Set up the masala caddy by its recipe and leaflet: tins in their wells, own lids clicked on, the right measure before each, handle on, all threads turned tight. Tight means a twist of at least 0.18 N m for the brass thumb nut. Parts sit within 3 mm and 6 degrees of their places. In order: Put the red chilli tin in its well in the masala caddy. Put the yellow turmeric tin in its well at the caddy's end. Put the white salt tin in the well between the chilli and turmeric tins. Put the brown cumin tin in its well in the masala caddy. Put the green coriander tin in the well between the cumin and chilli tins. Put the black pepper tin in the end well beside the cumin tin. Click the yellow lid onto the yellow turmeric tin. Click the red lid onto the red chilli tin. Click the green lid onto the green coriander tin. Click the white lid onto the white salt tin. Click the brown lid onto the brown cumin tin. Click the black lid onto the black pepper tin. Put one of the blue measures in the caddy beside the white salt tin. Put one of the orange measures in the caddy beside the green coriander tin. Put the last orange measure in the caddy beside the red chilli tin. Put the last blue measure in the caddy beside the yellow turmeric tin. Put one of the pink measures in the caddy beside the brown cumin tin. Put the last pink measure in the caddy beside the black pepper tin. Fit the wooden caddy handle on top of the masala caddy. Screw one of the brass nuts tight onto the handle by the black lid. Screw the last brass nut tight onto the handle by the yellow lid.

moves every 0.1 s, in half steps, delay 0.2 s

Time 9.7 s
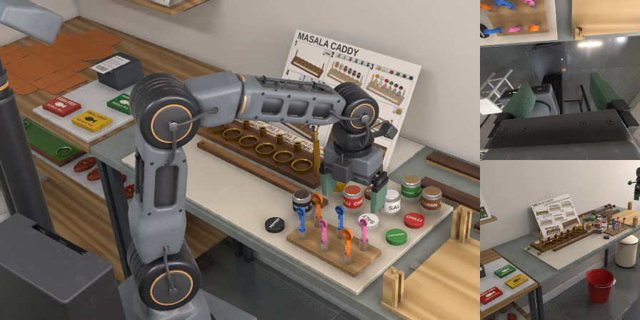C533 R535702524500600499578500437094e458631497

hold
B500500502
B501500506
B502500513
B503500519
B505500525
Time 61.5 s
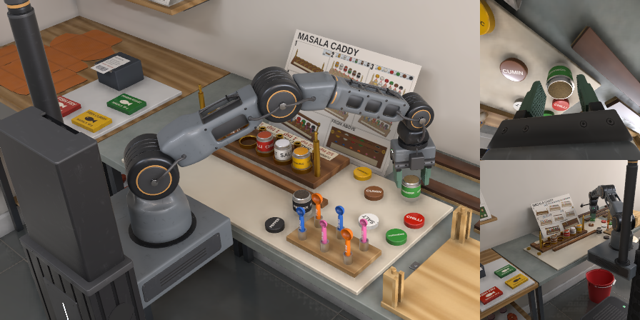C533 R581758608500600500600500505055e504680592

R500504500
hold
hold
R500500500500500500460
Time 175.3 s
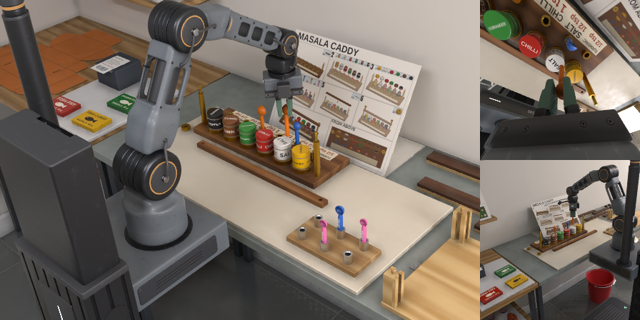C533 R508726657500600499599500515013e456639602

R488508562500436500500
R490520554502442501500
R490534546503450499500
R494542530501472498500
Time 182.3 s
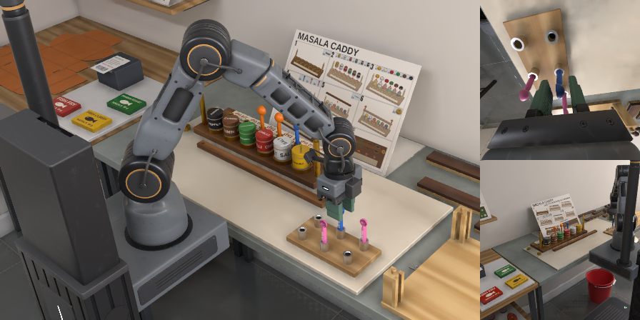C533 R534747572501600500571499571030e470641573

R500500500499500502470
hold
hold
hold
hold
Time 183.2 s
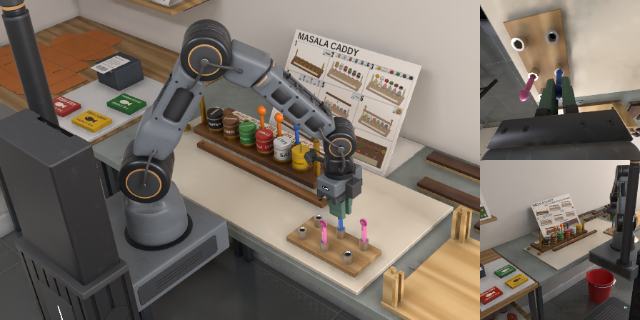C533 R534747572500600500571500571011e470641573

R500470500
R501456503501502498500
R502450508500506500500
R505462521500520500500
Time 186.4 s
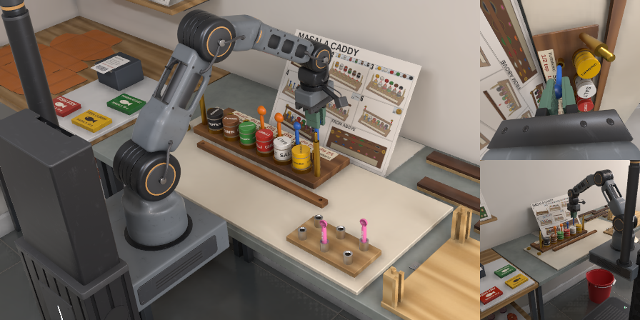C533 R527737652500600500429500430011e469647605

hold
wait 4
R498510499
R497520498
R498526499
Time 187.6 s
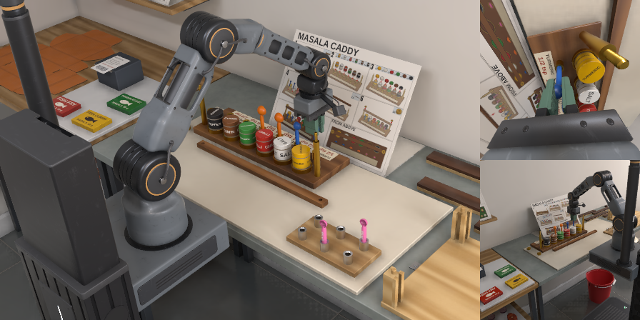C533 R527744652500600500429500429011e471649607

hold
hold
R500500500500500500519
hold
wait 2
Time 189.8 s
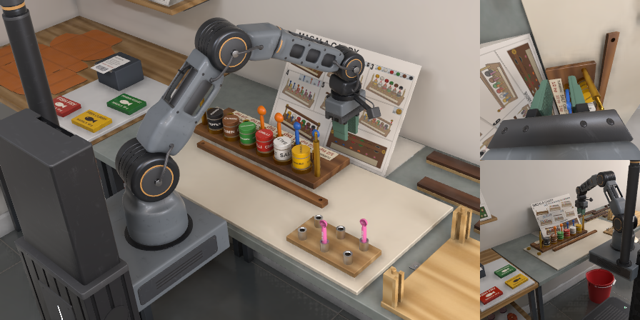C533 R548735631500600500429500429030e478651597

R509498399498500499500
R502500399
R496500400
R492500399
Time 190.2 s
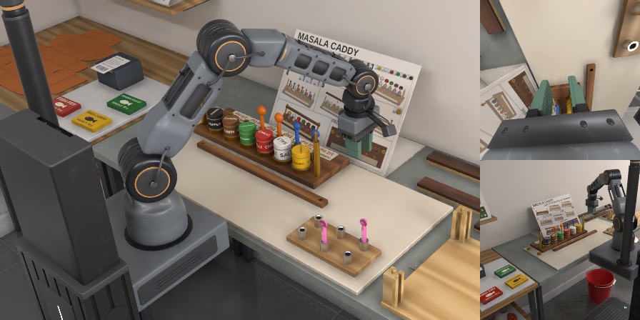C533 R550735606500600500429500429030e478647588

R491498401
R490498403
R488500402
R489500400
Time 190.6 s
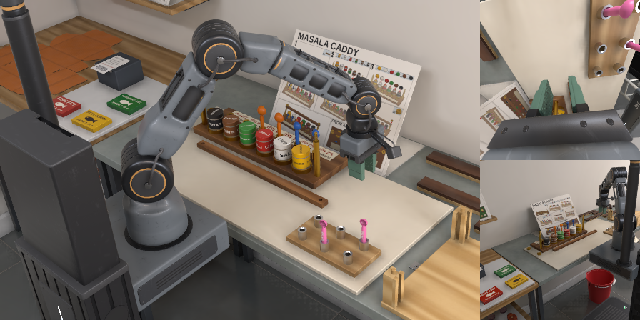C533 R548735584500600500429500429030e475644579

R488500402
R489500407498500499500
R492508434
R496516463
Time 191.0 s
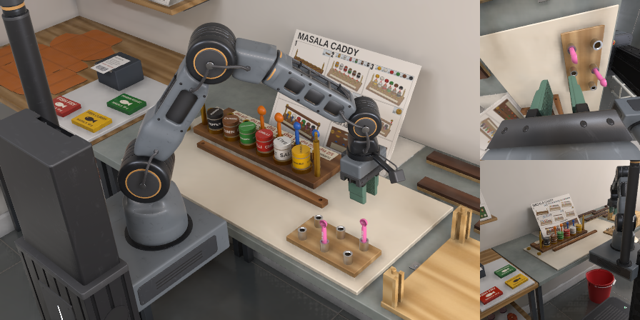C533 R545735563501600500429501429030e473642571

R499514484
hold
hold
hold
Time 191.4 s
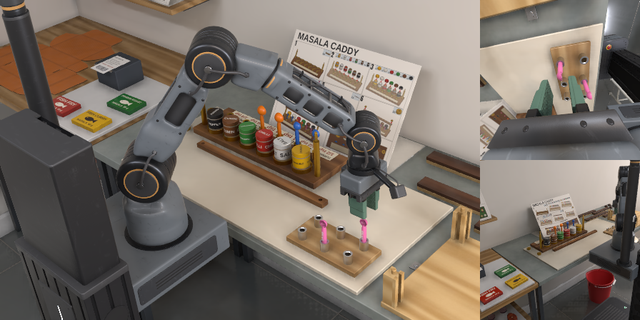C533 R545737560501600500429500429030e473643569

hold
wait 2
R502516501
R502532501
R502536501
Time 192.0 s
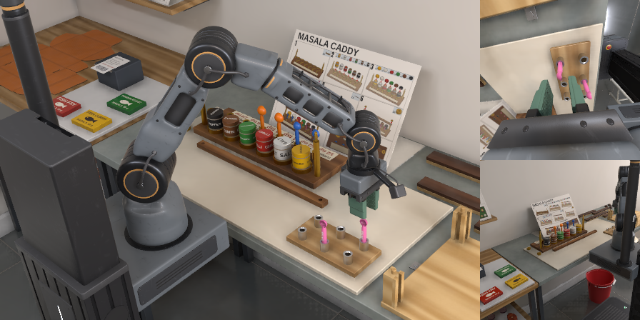C533 R545738560501600500429500429030e474643569

R500534500
R500530500
R500524500
R500512500
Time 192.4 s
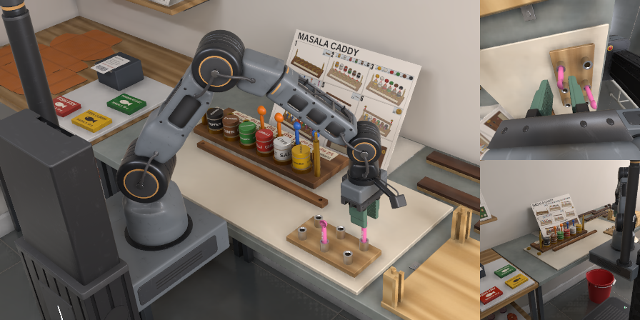C533 R545745560500600500429500429030e478646568

hold
hold
R500500500500500500470
hold
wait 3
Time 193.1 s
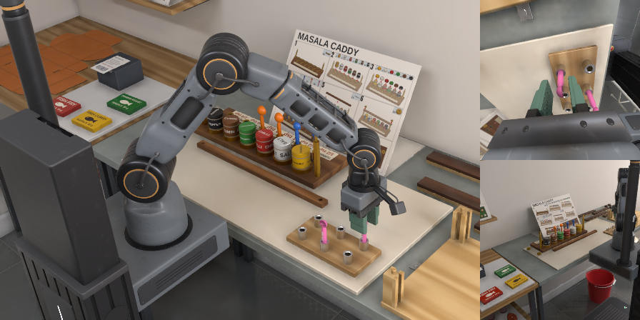C533 R545748560501600500429500429030e478647568

hold
hold
hold
R500496500
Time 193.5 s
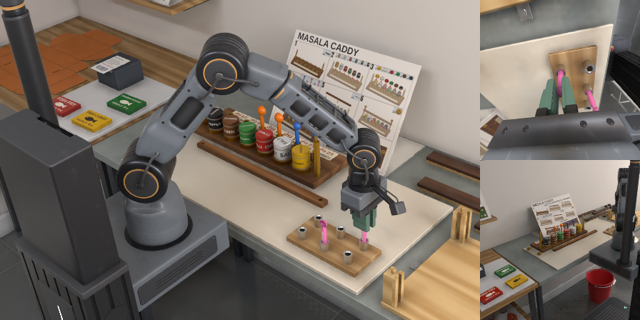C533 R545748560500600500429500429009e478647568

R500480500
R500460500
R497450508500496500500
R490452518500488500500
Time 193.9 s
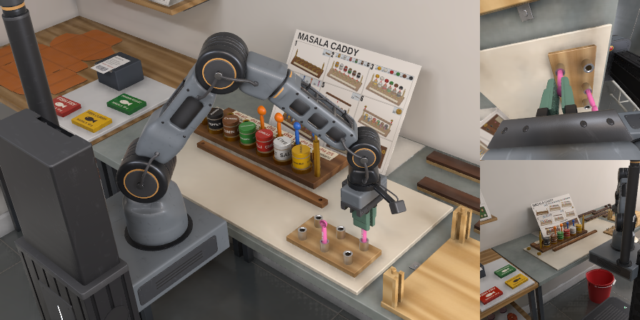C533 R545743560501600500429500429009e476645568

R472468547500470500500
R456482574500450500500
R448488588499440502500
R447490590499438502500
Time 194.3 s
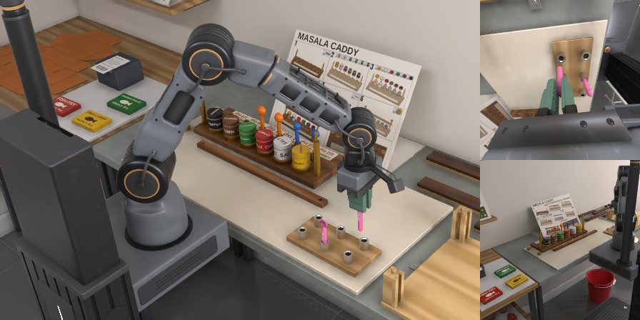C533 R540736570501600500447500415009e468640573

R447490590500440500500
R447490590502440501500
R447490590502440501500
R448492588500440500500
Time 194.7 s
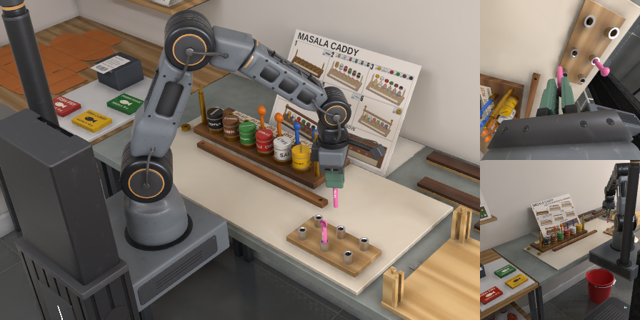C533 R529734587501600499486499401009e459635579

R448492588500440500500
R447490590501438503500
R447490590501440503500
R447490590500440500500
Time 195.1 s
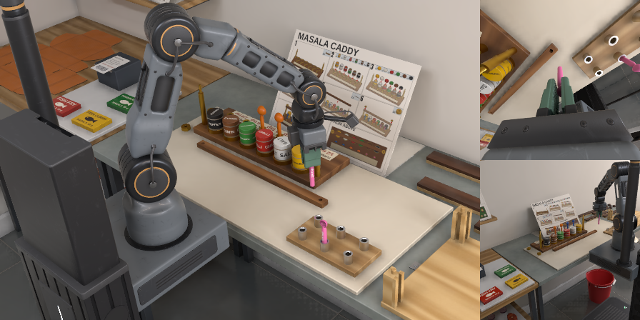C533 R518732607501600499532499405009e452633583

R447492590500442500500
R447492590502444501500
R450492589502446501500
R451490592502448501500
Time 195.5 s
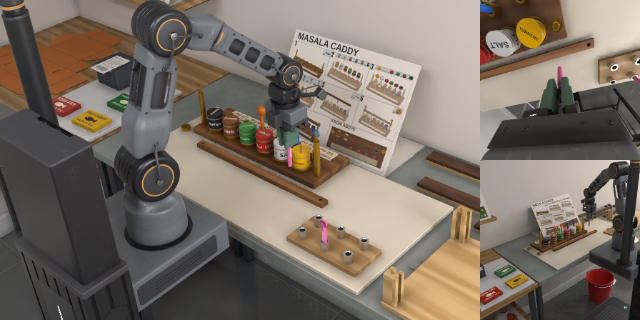C533 R506730627501600499571499429009e447633587

R452490593500448500500
R454490595500446500500
R457492594501442503500
R460492596502438501500
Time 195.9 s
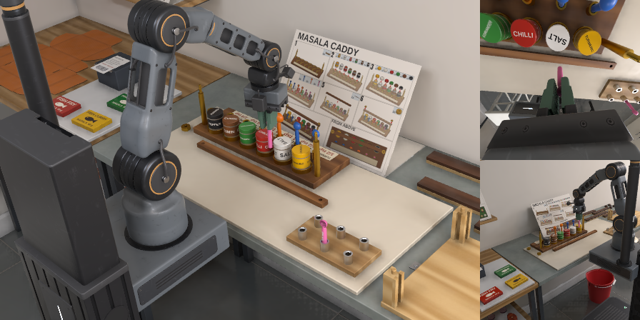C533 R493727649501600499595499468009e446634594

R464492597500436500500
R470492596500434500500
R477492596500434500500
R481492594502436501500
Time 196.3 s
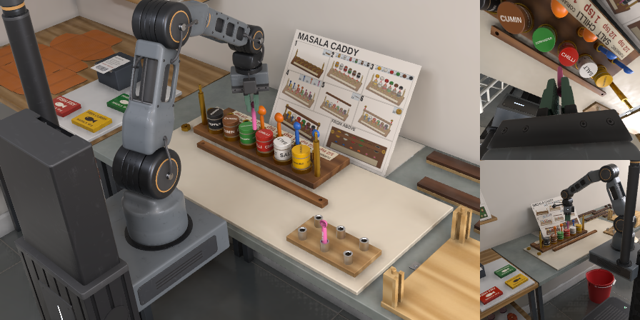C533 R486725670501600499599499517009e448638605

R484498593502436501500
R487508593500440500500
R488536577500456500500
R492560553503474499500
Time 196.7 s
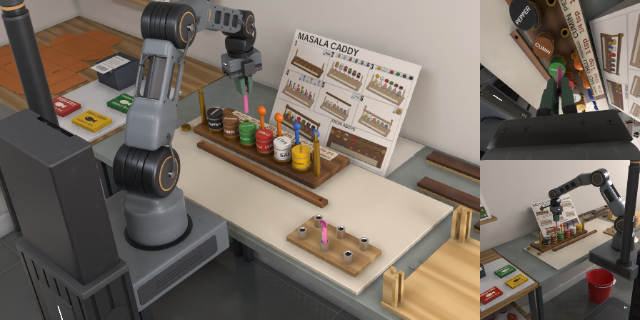C533 R482724689500600499582500557009e450647619

R498560528503488499500
R502546508
R501526498
R501508498
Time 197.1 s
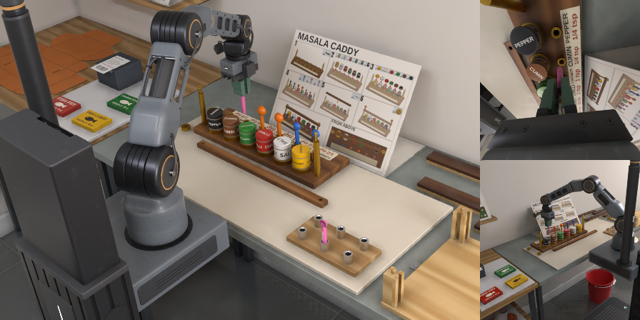C533 R481736699500600500571500571009e451654627

hold
hold
hold
hold
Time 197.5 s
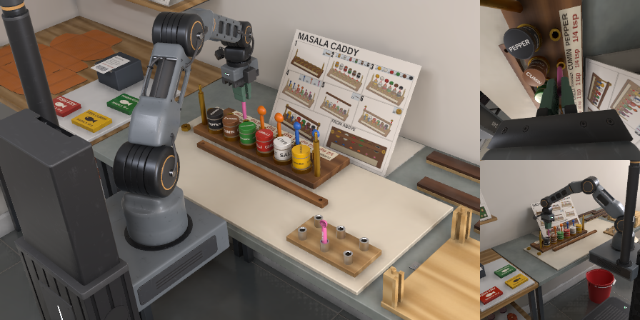C533 R481738699500600500571500570009e451654627

hold
R502510501
R503520502
R503526502
R502528501
R500528500
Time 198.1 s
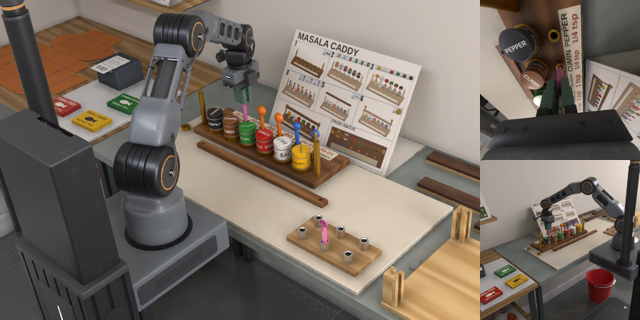C533 R481741699500600500571500570009e452656628

R500526500
R501514498
hold
R500502500
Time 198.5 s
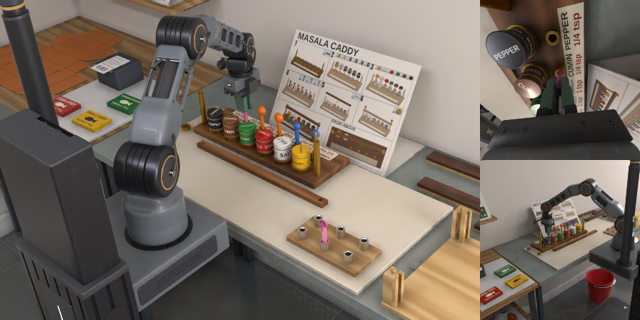C533 R481746699500600500571500570009e453657630

hold
R500502500498500499521
hold
hold
hold
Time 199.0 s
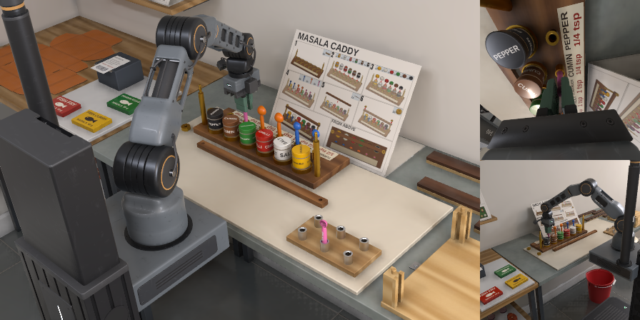C533 R481746699501600500571500570009e453658630

hold
hold
hold
hold
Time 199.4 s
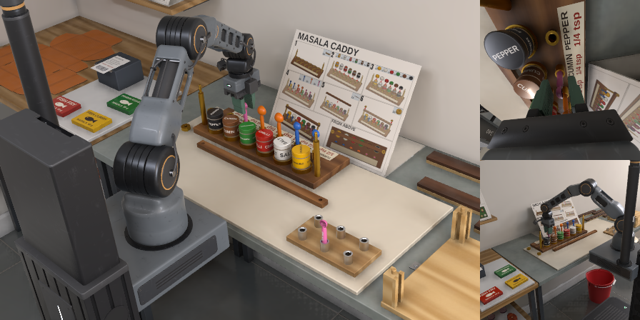C533 R481747699501600500571500570030e453658630

R501472498
R504446491
R512440462
R521452432
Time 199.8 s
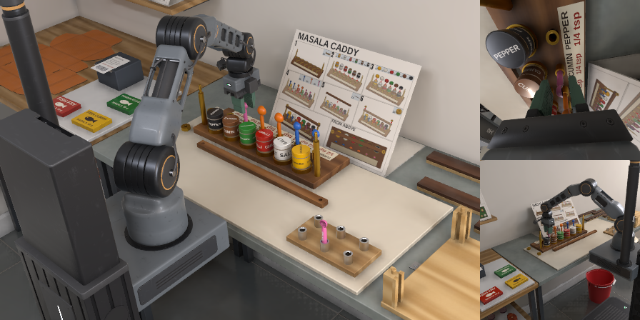C533 R482742699501600500571500570030e452655627

R527470412
R530490401
R532500398
R533502396
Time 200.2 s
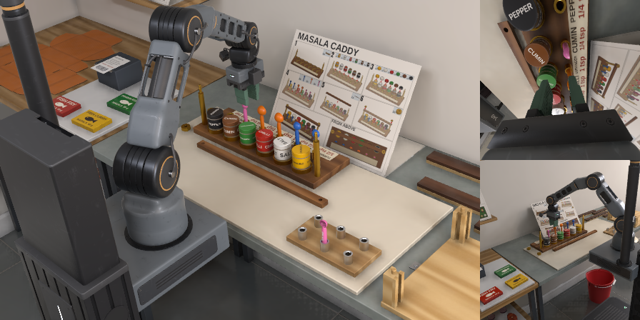C533 R487734680501600500571499570030e451644614

R531500395
R530500397
R532502398
R532502398
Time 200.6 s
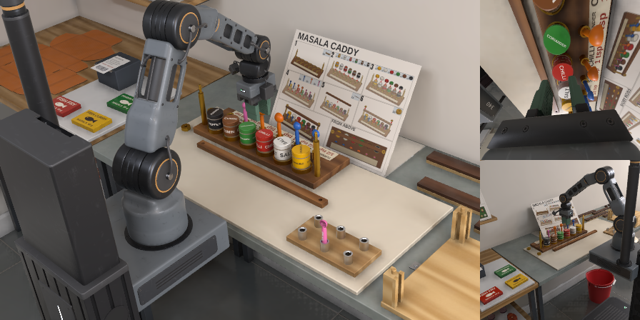C533 R493734660501600500571500570030e451637601

R532500398
R533500396
R534502399
R533502396
